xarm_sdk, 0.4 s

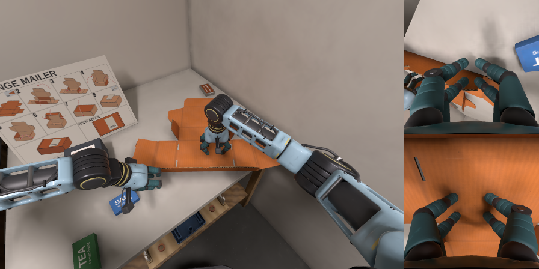R 543 -98 20, 10 -1 -99, 7 100 0, 41, tips 19 -29 131, 19 28 131, -19 28 131, -19 -28 131. L 405 120 55, 28 -39 -88, 8 92 -38, 9, tips 19 13 131, 19 -13 131, -19 -12 131, -19 13 131. Base. Head -6 48. Camera 129 -7 569, 66 -7 -74, -10 -100 0
right.set_servo_cartesian([543.3, -97.6, 19.5, -179.9, 5.9, 175.9])
right.set_gripper_position(310)
right.move_thumb(18.8, -28.6, 130.9)
right.move_index(18.6, 28.3, 130.7)
right.move_middle(-18.6, 28.2, 131.2)
right.move_ring(-18.6, -28.1, 131.2)
left.set_servo_cartesian([404.8, 120.3, 54.8, -156.6, 17.0, -177.7])
left.set_gripper_position(71)
left.move_thumb(18.6, 12.7, 131.4)
left.move_index(18.6, -12.8, 131.4)
left.move_middle(-18.6, -12.3, 131.2)
left.move_ring(-18.6, 12.5, 130.8)
base.move(0.0, 0.0, 0.0)
head.move(-5.7, 48.1)

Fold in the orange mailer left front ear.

right.set_servo_cartesian([542.7, -98.0, 11.4, -179.9, 6.2, 175.4])
right.set_gripper_position(304)
right.move_thumb(19.5, -26.8, 131.1)
right.move_index(18.6, 29.3, 132.8)
right.move_middle(-18.6, 28.2, 131.1)
left.set_servo_cartesian([448.3, 121.2, 47.1, -153.9, 16.2, -180.4])
left.set_gripper_position(73)
left.move_thumb(18.7, 12.9, 131.4)
left.move_index(18.6, -13.0, 131.1)
left.move_middle(-18.6, -13.1, 130.8)
left.move_ring(-18.6, 12.8, 130.9)
base.move(-0.1, 0.0, 0.0)
head.move(-5.7, 48.0)
